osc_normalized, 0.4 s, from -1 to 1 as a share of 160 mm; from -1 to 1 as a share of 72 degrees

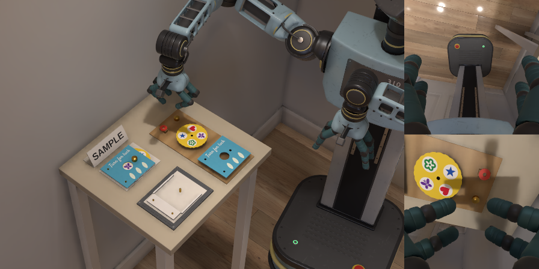R 335 -511 107, 0 1 -100, 8 -100 -1, 29, tips 19 -23 109, 19 23 109, -19 23 109, -19 -23 109. L 348 -11 204, 0 0 -100, 0 -100 0, 112, tips 19 66 131, 19 -66 131, -19 -66 131, -19 66 131. Base. Camera 1484 165 1496, -59 -30 -75, -47 88 2

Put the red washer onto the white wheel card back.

[0.049, -0.160, -0.273, -0.002, 0.000, 0.471, 0.47, 0.000, 0.000, 0.000, 0.000, 0.000, 0.000, 0.000, 0.000, 0.000, 0.000, 0.000, 0.000, 0.000, 0.000, 0.000, 0.000, 0.000, 0.000, -1.00, 0.000, 0.000, 0.000, 0.000, 0.000, 0.000, 0.000, 0.000, 0.000, 0.000, 0.000, 0.000, 0.000, 0.000, 0.000]
